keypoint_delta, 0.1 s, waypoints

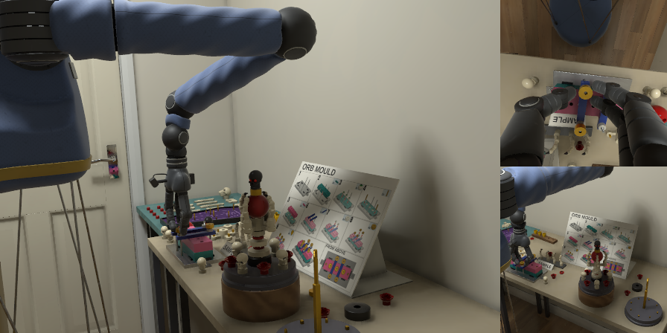R -226 400 1522, -2 100 2, -44 -3 90, 26, tips 0 -25 176, 15 24 178, -15 23 178. Base. Camera 505, -1 15 99, 100 5 0

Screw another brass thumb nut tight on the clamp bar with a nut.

R503500503515500524477499470t500501500i500499500m500500500
